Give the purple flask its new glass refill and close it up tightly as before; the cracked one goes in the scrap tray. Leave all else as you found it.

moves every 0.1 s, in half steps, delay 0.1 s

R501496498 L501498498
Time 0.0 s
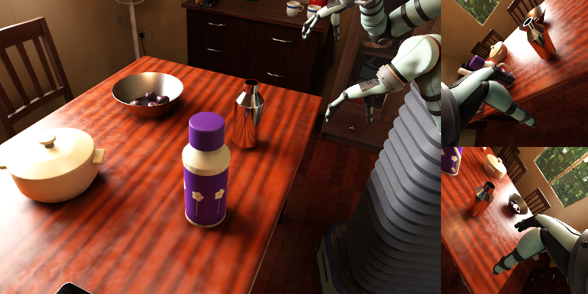C539 R583592502500600500400500510081t513490603i518589604m503590605e648596537 L582610414500600500600500490080t513510603i518411604m503410605e656614390

L501496498
Re495502504 Le497506508
L504498498
hold
L501496498
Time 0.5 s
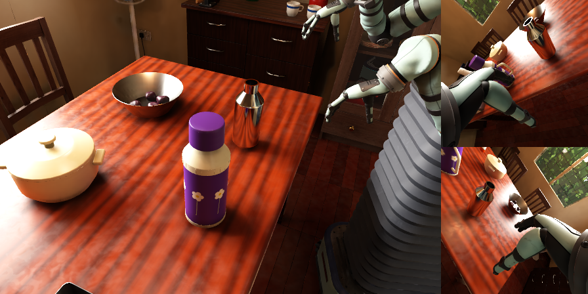C539 R583592502500600500400500510081t513490603i518589604m503590605e647597537 L582610414500600500600500490080t513510603i518411604m503410605e655615391

hold
R504498498
hold
hold
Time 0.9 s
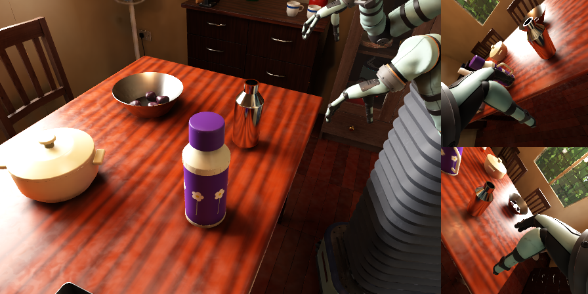C539 R583592502500600500400500510081t513490603i518589604m503590605e648596537 L582610414500600500600500490080t513510603i518411604m503410605e655615391

R501500498e497468548 L501502498e483512475
R499510497e496426596 L501512498e464520438
R501518498e496408600 L501518498e452522420
R501518498e497410580 L501520498e447516417
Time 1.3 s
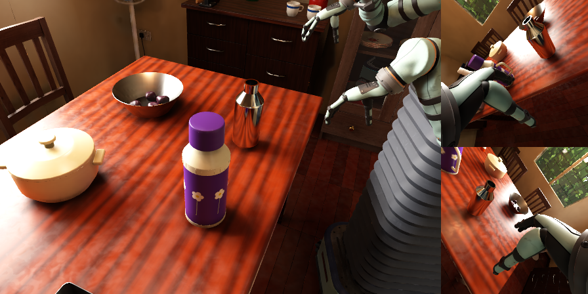C539 R583594502500600500400500510081t513490603i518589604m503590605e647589547 L582612414500600499600500490080t513510603i518411604m503411605e652617384

R503516499e497420558 L501518498e445504416
R503508499e497426541 L502510497e456496437
Re498438525 L504500498e479496470
hold
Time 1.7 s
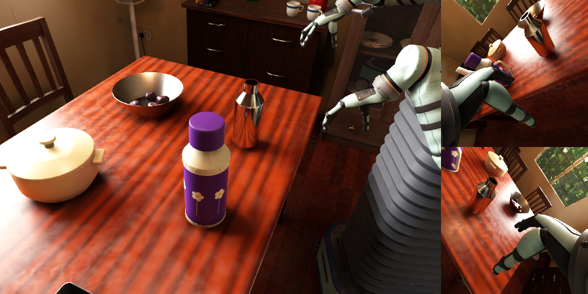C539 R583598502500600500400500510081t513490603i518589604m503590605e646571561 L582616414500600499600500491080t513510603i518411604m503410605e641619367

hold
hold
hold
B500501500
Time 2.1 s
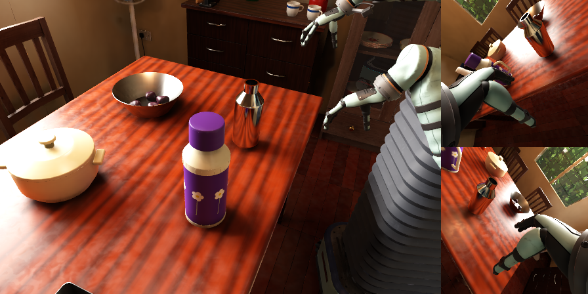C539 R583598502500600500400500510081t513490603i518589604m503590605e646567562 L583615414500600500600500490080t513510603i518411604m503410605e641619367

B502504499
B505510496
B508518494
R498496492 B511525492
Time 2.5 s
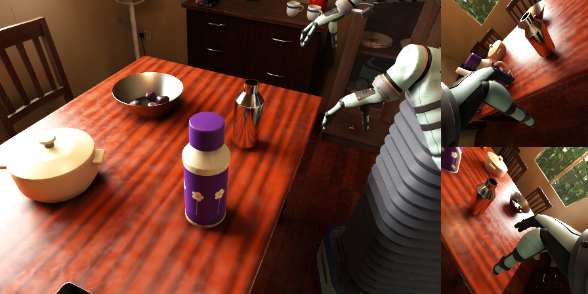C539 R582598501500600499401500510081t513490603i518589604m503590605e645567560 L581615413500600499599500490080t513510603i518411604m503410605e639619365

B514530490
B517536489
B519542487
B521547485
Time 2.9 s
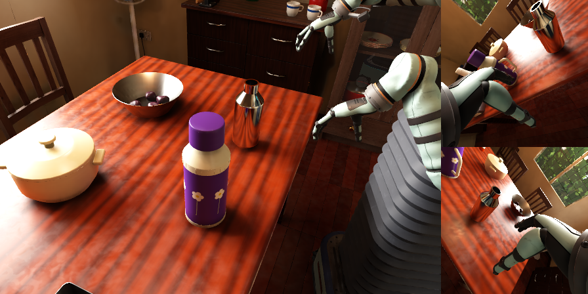C539 R576598489500600500401500513081t513490603i518589604m503590605e641567548 L572615401500600500599500486080t513510603i518411604m503410605e630619353

B524550483
B526554482
B527558481
B528561480
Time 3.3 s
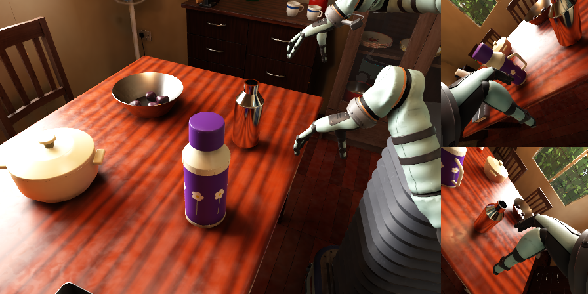C539 R566598473500600500402500519081t513490603i518589604m503590605e635567530 L557615386500600500598500481080t513510603i518411604m503410605e613619335

B529562480
B530563480
B530564479
B530564479
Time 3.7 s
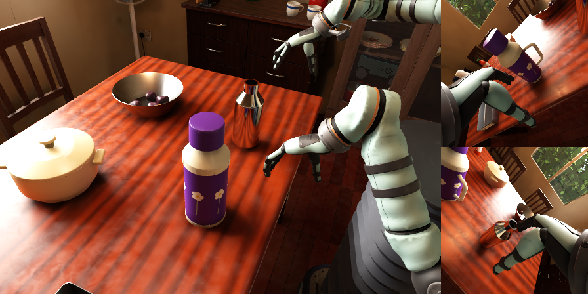C539 R552598454500600500403500525081t513490603i518589604m503590605e625567506 L538615367500600500597500475080t513510603i518411604m503410605e591619314

B529563480
B528561480
B528558481
B526555482
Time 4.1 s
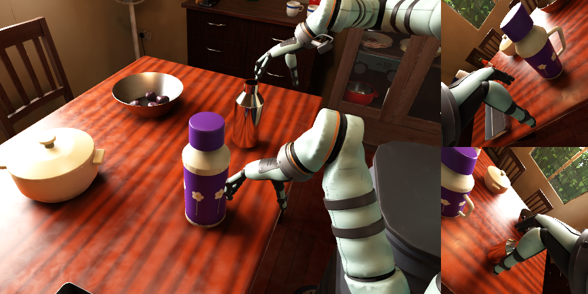C539 R538598436500600500405500531081t513490603i518589604m503590605e614567483 L518616350500600500595500469080t513510603i518411604m503410605e568619294

B524552483
B522548484
B520543486
B517537488
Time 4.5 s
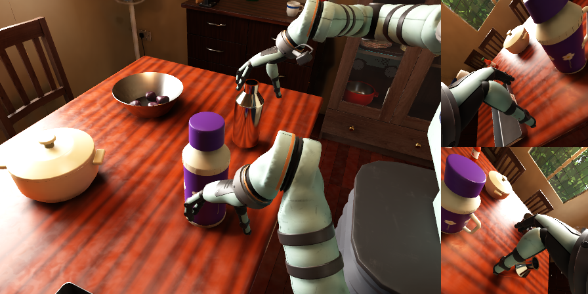C539 R525598422500600500407500536081t513490603i518589604m503590605e603567465 L501616337500600500593500464080t513510603i518411604m503410605e547619278

B515531490
B512526492
B509520494
B505513496
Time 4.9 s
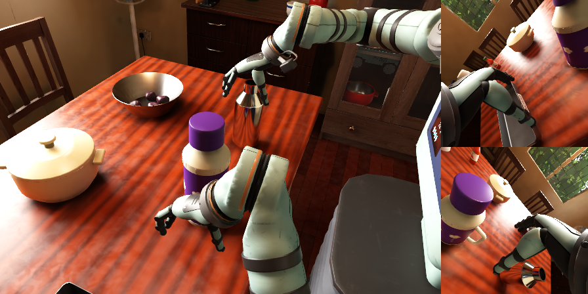C539 R517598414500600500408500538081t513490603i518589604m503590605e596567454 L491616330500600500592500461080t513510603i518411604m503410605e534619269

B502506498
hold
hold
hold
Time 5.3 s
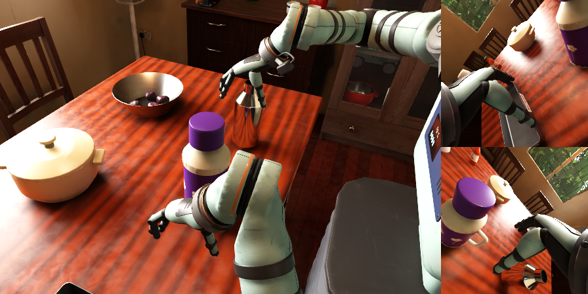C539 R516598413500600500408500539081t513490603i518589604m503590605e594567451 L489615329500600500592500461080t513510603i518411604m503410605e531619266

hold
hold
hold
hold
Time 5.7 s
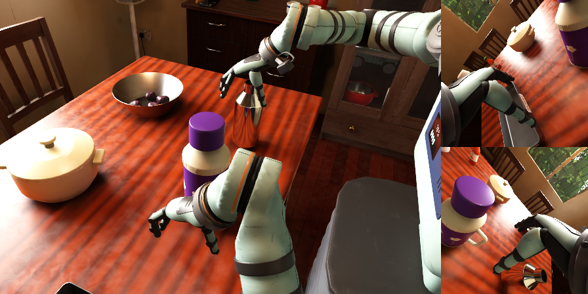C539 R516598413500600500408500539081t513490603i518589604m503590605e594567451 L489616329500600500592500461080t513510603i518411604m503410605e531619267

hold
hold
hold
Lt500502499i500498499
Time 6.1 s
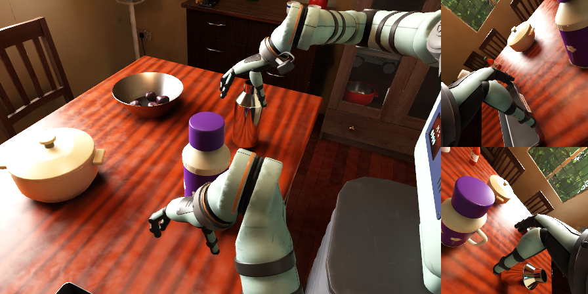C539 R516598413500600500408500539081t513490603i518589604m503590605e594567451 L490616329500600500592500461080t513510603i518411604m503410605e531619267

Lt500507497i500491496m500495498
Lt498514492i500485491m500487492
Lt499517489i500483489m500485490
Lt498514490i500486489m500485489
Lt499508492
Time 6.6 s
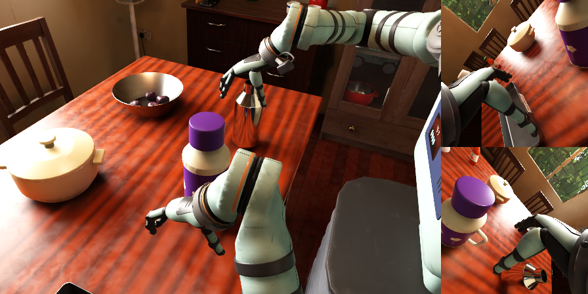C539 R516598413500600500408500539081t513490603i518589604m503590605e594567451 L489616329500600500592500461080t512523597i518399599m503400599e531619267

Li500495494m500494495
hold
Lt502501499
Rt500498499i500502499
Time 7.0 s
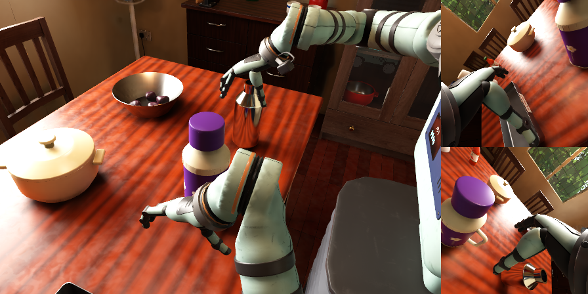C539 R516598413500600500408500539081t513490603i518589604m503590605e594567451 L489616329500600500592500461080t511531589i518390590m503390591e531619267

Rt500493497i500509496m500505498
Rt500486492i500516491m500513493
Rt499484489i500518488m500518488
Rt498486489i500514488m500513490
Rm500510491
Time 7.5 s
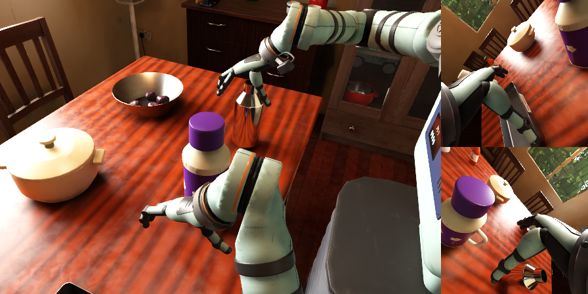C539 R516598413500600500408500539081t513477597i518601598m503601599e594567451 L489616329500600500592500461080t513531589i518390590m503390591e531619267

hold
Rt501498498
Rt502499499
L499500504511500495500
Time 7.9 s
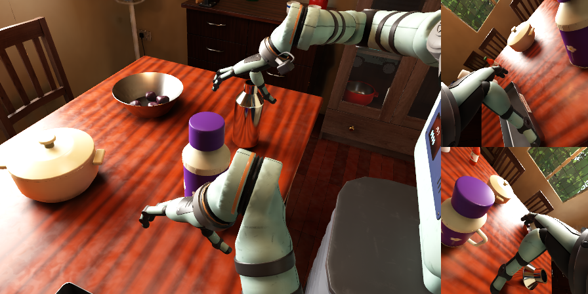C539 R516598413500600500408500539081t511469590i518610590m503611591e594567451 L489616329500600500592500461080t513531589i518390590m503390591e531619267

L499506516524500489500
L497510522533500486500
L496510524536500486500
L497510522534502484500
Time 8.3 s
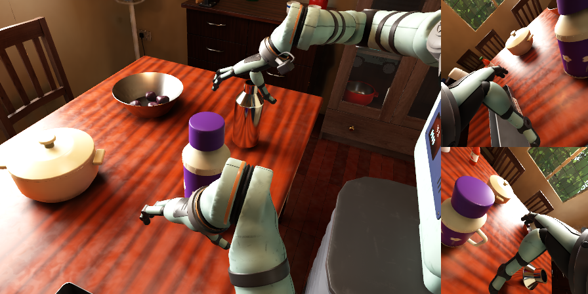C539 R516598413500600500408500539081t513469589i518610589m503611590e594567451 L489617333507599515592500461080t513531589i518390590m503390591e531618263

L497510522534502484500
L497512522534500484500
L497512522536500486500
L498512525536500486500
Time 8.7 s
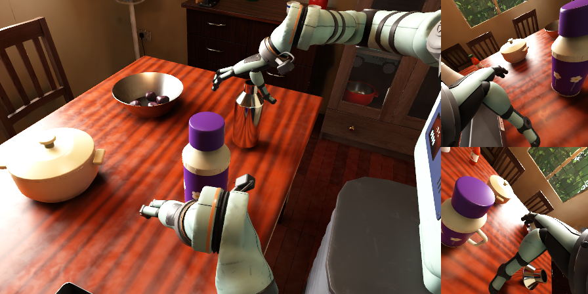C539 R516598413500600500408500539081t513469589i518610589m503611590e594567451 L488620339518590539592499460080t513531589i518390590m503390591e534619258

Rt500501501i500499502m500499502 L498512525534500484500
R499492494500504500500i500499501m500499501 L498514525534500484500
R495486489500510500500t500507505i500495504m500497502 L498514525534500484500
R492482487500512500500t500502503i500496503m500497503 L499512523534500484500
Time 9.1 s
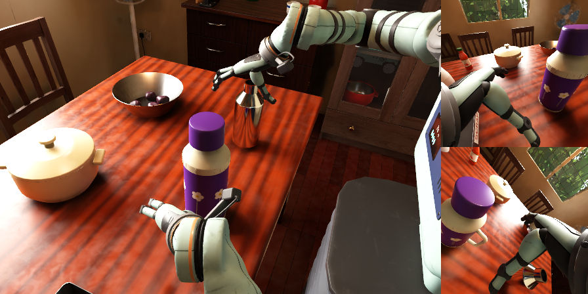C539 R516597413500600500408500540081t513469590i518609590m503610591e593567451 L488623346528574561591499459080t513531589i518390590m503390591e540621257

R492482487500512500500t500503503i500495504m500495504 L499512523536500486500
R492484487500514500500t500501502i500496504m500495504 L498514525536500486500
R491484484500514500500t500503502i500496503m500495504 L499514526534500484500
R491484484500512500500t500506504i500495504m500495504 L499514526534500484500
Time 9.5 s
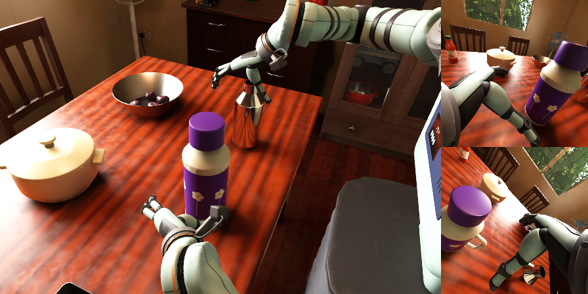C539 R514594410500600499413500549081t513473594i518604595m503605595e587565451 L487626353536552578591499459080t513531589i518390590m503390591e544622258

R490486486500512500500t500504502i500494504m500495504 L499514526534502484500e494500506
R484484477500520500500t500504503i500494504m500494504 L499514526534500484500e490498508
R476482467500528500500t500502501i500495503m500494503 L499516526534500484500e495500518
R463486454500536500500t500502501m500496502 L501518524533500486500e500502529
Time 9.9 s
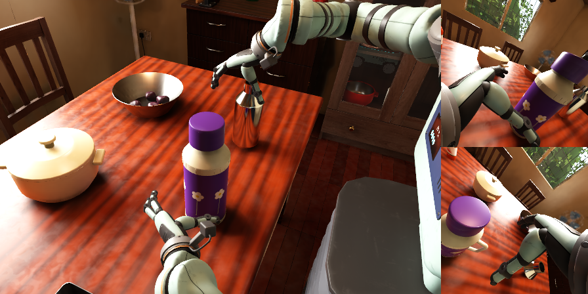C539 R511592407500600499419501559081t513478597i518598599m503599600e578561449 L487628359541525588591499458080t513531589i518390590m503390591e543622260

R452492442500544500500t500502501i500497501m500497502 L503518524533500486500e503504535
R450496438502546501500t500503502i500498501m500498502e394414439 L508526534525500488500e499502545
R452500439502544501500t500504502m500498501e403392429 L514542548513500494500e500498558
R463498454502534501500t500504502e433392431 L518538545506500499500e504498555
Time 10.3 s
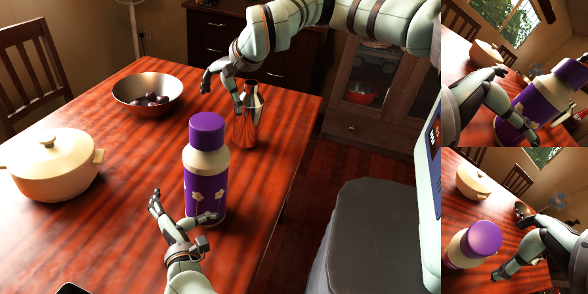C539 R501591395501600500441500581081t513481599i518594601m503595603e556548438 L487633366542500591591500458080t513531589i518390590m503390591e543623268

R484496480499518502500t500506502i500496502m500497501e469434460 L512516525
Rt500511503i500492503m500495501
R504496501t500501500i500499500m500501500
R503496499t500497499i500503498
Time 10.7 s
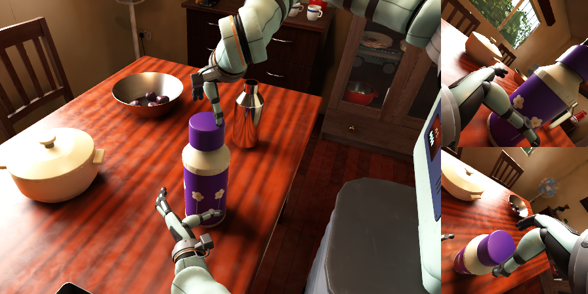C539 R496591390500600500456500590081t513488602i518590603m503591604e547533429 L489638372542497590591500458080t513531589i518390590m503390591e544623275

Rt500495499i500505498m500503499
hold
L501498498
hold
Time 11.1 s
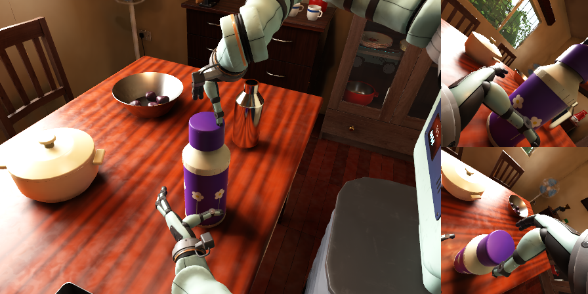C539 R496591390500600500455500590081t513486601i518593602m503594603e548533429 L489638372542497590591500458080t513531589i518390590m503390591e543622275

R504494498
hold
hold
hold
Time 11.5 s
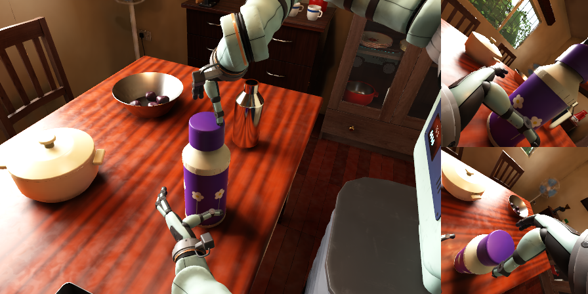C539 R496590389500600500455500589081t513486601i518593602m503594603e548532429 L490639372542497590591500458080t513531589i518390590m503390591e544622275

Le492496494
L501496498e474494481
L501496498e461490469
Le456490468
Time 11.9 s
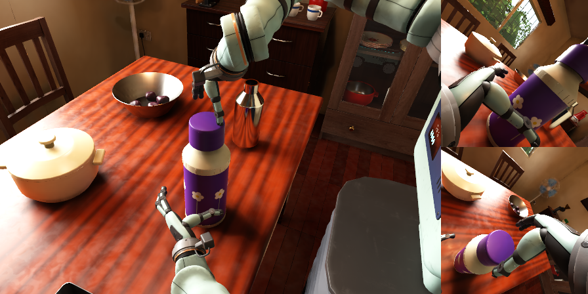C539 R496590390500600500455500589081t513486601i518593602m503594603e548532429 L490638372542497590591500458080t513531589i518390590m503390591e541622273

Le457488474
R503496499 Le461486479
Le468486486
hold
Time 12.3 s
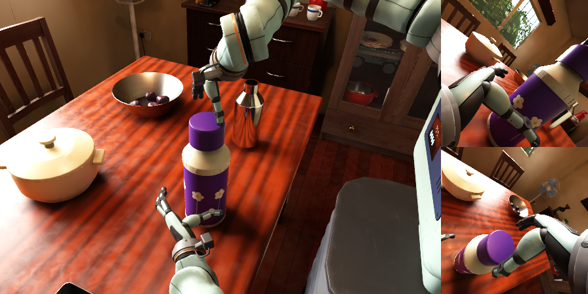C539 R496590389500600500455500589081t513486601i518593602m503594603e548532429 L489639372542497591591500458080t513531589i518390590m503390591e532619266

hold
hold
R506504499 L518498527
R508512498e498498499 L531498554e525510550
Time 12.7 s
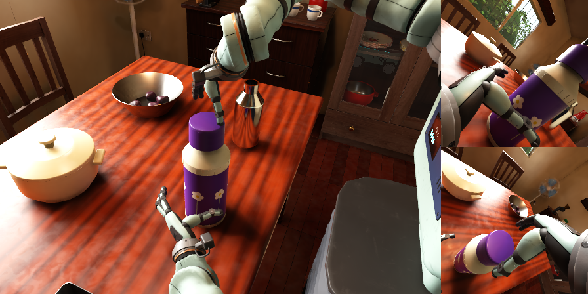C539 R496590389500600500455500589081t513486601i518593602m503594603e548532429 L490639373542497591591500458080t513531589i518390590m503390591e531618266

R507516500e498496496 L533498558e528508555
R504516501e498500499 L529496550
R503516499 L521496538
R502516497 L514496526t500498502i500504503m500503502
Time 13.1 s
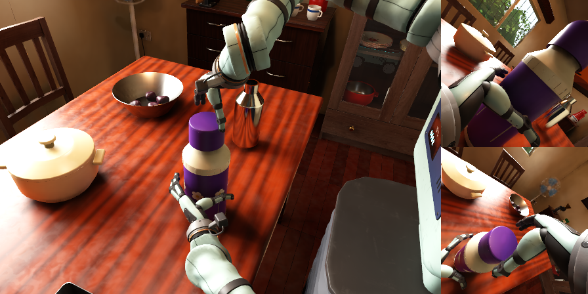C539 R497595390500600500455500589081t513486601i518593602m503594603e547532429 L496639385543497590590500457080t513531589i518390590m503390591e535620276

R502516497 L508496513t500496504i500506504m500505504
R501516498 Lt500496504i500506504
R503514499 Lt500496503i500505504m500504504
R503514499 Li500501502m500504504
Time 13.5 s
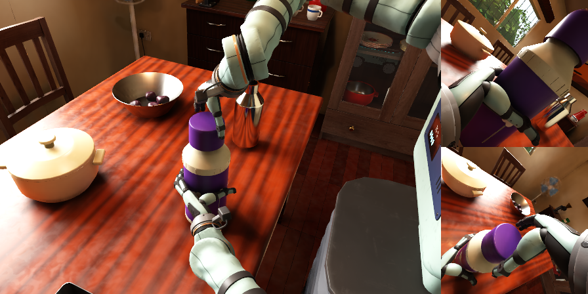C539 R497599389500600500455500589081t513486601i518593602m503594603e547535429 L497639388542497591591500458080t513528593i518395594m503394594e536620279

R501508498 Lt500498502i500498499m500505504
Lt500498502m500506504
Lt500497502m500501500
Lt500497502
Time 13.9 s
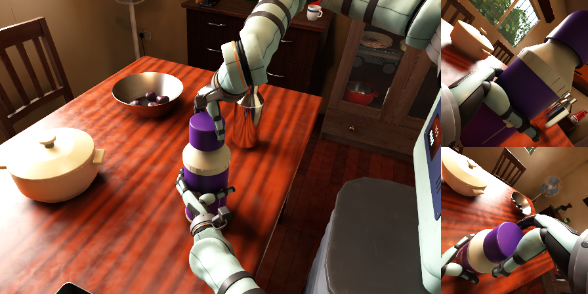C539 R497601389500600500455500589081t513486601i518593602m503594603e546536429 L497639388542497591591500458080t513525595i518394593m503397598e536620279

Lt500497502
Lt500497502
hold
Lt500498501
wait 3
Li500504502m500502501
Lt500489504i500511505m500507502
Lt501473507i499519508m500512503
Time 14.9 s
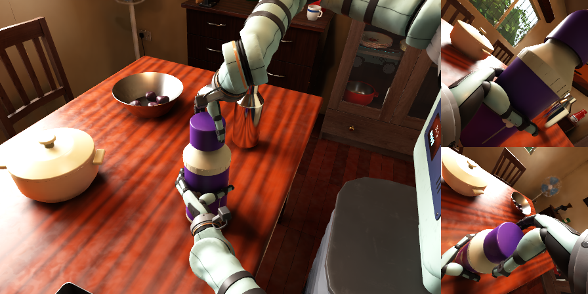C539 R497601389500600500455500589081t513486601i518593602m503594603e546536429 L497639388542497590591500457080t513520598i518396594m503397597e536620279

L501498498t503462507i499524508m500515504
L503500499i499523507m500515503
L503500499t501467504i499525507m500517504
R503498499 Li499525507
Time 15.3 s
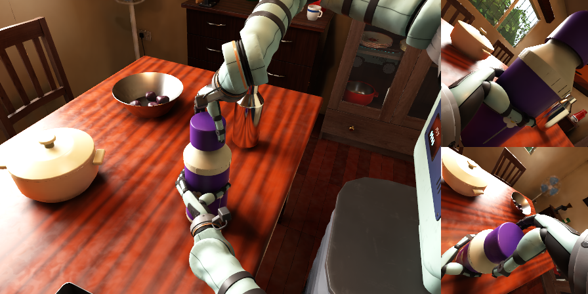C539 R497600389500600500455500589081t513486601i518593602m503594603e546536429 L497639388542497591591500458080t514510602i518400596m504399598e536620279

hold
hold
Rt500503502i500498502m500498502
R501496498t500505502i500495502m500495502
R500496500t500505502i500494503m500495502
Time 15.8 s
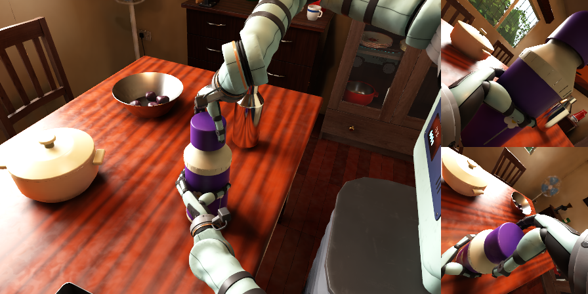C539 R497601389500600500455500589081t513486602i518593602m503593603e546536429 L497639388542497591591501458080t514511602i518401597m504400599e537620279

Rt500505502i500495502m500494501
Rt500503501
Ri500497501m500495500
Rt500502501i500494501m500495500 Lt499467503i499523506m500516503
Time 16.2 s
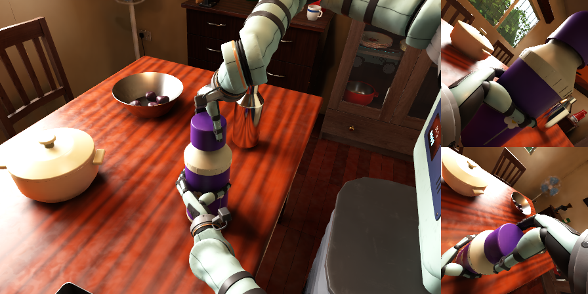C539 R497601390500600500455500589081t513492604i517587605m503586605e546536429 L497639388542497591591501458080t514511602i518401597m504401599e537620279

Rt500504500i500494500m500495500
Rt500506500i500501500m500495500
Rt499500500m500495500
Rt500504501i500494501m500498500
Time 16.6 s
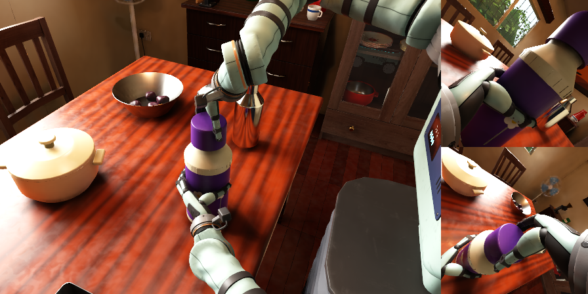C539 R497600389500600500455500589076t513495605i518585605m503582605e546536429 L497639388542497591591500458080t514512602i518401597m504401599e536620279

Rt500504501i500488501m500498500
R504500498t500507502i500489501m500497500
R502502497500494500500t500509502m500496500
R502502497500474500500t500511502i500492501m500495500
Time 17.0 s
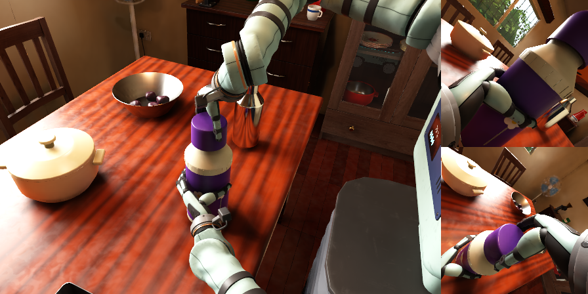C539 R497601390500600500455500589074t513494605i518581606m503581605e546536429 L497639388542497591591500458080t514512602i519402598m504401599e536620279

R501502498500454500500t500512502i500491501
R503502499502444501500t496512502i501489501m501494500
R503502499502440501500t492512501i501488501m502494500
R501502498500438500500t491514501
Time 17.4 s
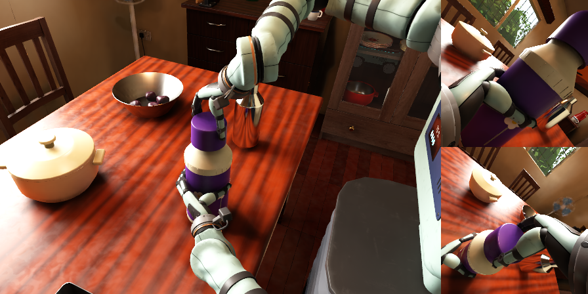C539 R497601390500600500428500570072t517496605i516581605m502580605e552541434 L497639388541497591591500459080t514512602i519402597m504401599e537620279

R501502498500436500500t492515502i502487501m502494500
R503502499500422500500t495516502i501487501m502493500e560522540
R503500499500408500500t499517502i500487501m501492500
R504502501500400500500t502520502i499486501
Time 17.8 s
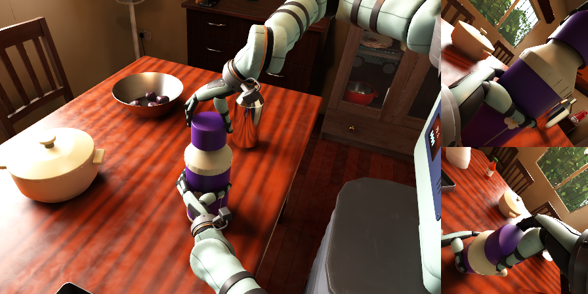C539 R497601389501600500403501523072t509495605i518580606m504580605e562547443 L497639388542497591591500458080t514512602i518402597m504401599e537620279

R504502501500398500500 Lt498467503m500516503
R502500501497400501500t502521502i499484501m500490500
R502500501497400501500
R500500500500402500500t502522502i499482501
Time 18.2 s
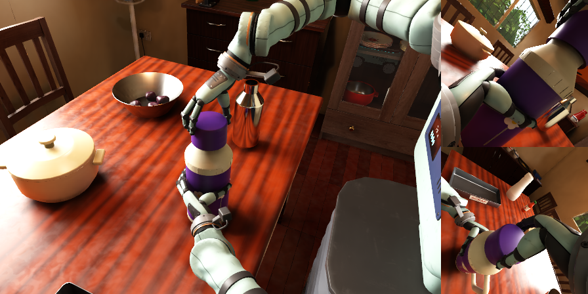C539 R497601389500600500413500450071t511497605i518580605m503580605e573548448 L497639388542497591591500458080t514512602i518402598m504401599e536620279

R500500500500402500500 L501498498500500500500
R500500500500400500500t501525502i499481501m501489500
R501500498500400500500t500526501i499480500
R501498498501400498500
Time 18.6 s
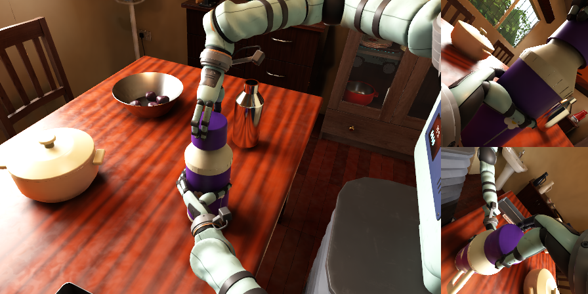C539 R497600390499600500471500404071t513497605i518580606m503580605e568552446 L497639388542497591591500458080t514512602i518402598m504401599e537620279

R499498497501400498500t500528501i499478500m501488499
R499498497501400498500t500529501i499477500m501487499
R502498497500406500500t500522502i499483501m500490500
R502498497500440500500t500507501i500494501m500497500
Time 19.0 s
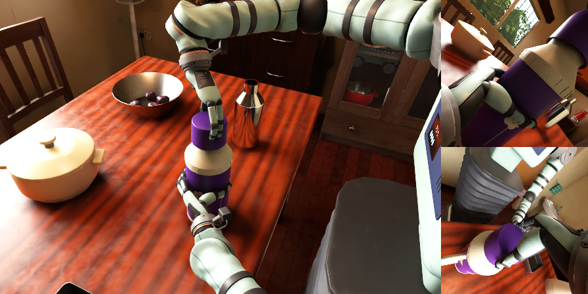C539 R497600390500600499543500410070t513497605i518580606m503580605e554554436 L497639388542497591591500458080t514512602i518402598m504401599e537620279

R501498498t500501500i500501500m500501500
Rt499500500i500502500m500502500
Rt499499500i500502500m500503500
R501498498t499499500i500502500m500503500
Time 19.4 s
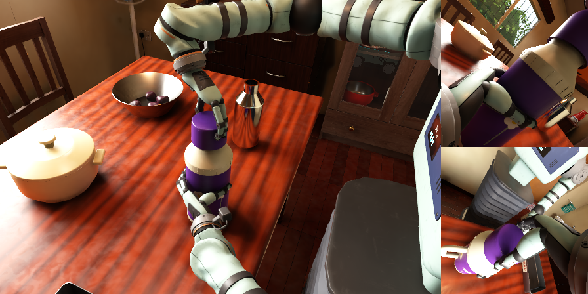C539 R497600390500600499558499419075t514494605i518582605m503582605e549554431 L497639388542497591591500458080t514512602i518402598m504401599e537620279

Rt500496498i500506499m500507500
Rt500490495i500511496m500511498
Rt499489494i500508497
Rt499494497
R501496498500506500500t500499500
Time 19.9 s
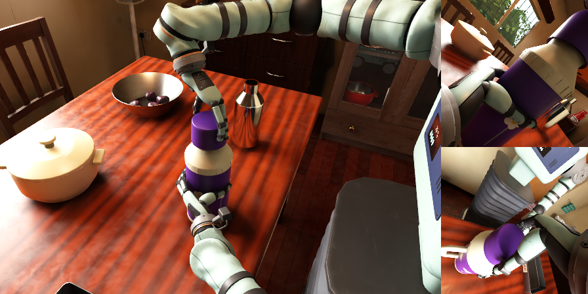C539 R497600390500600500558500419081t513486601i518591604m503592604e549554431 L497639388542497591591500458080t514512602i518402598m504401599e537620279

R501496498500544500500t500502501
R503498499502584501500
R504498501502602501500
R503496499499606502500e574494551
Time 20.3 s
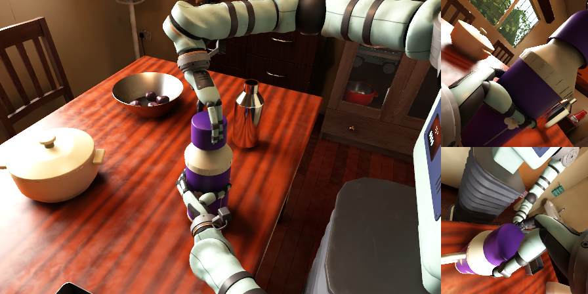C539 R497600389500600500529500404081t513486601i518590604m503594603e555555437 L497639388542497591591500458080t514512602i518402598m504402599e537620279

R500496500499606502500
R500496500499606502500
R501498498499606502500
R502496497499604502500
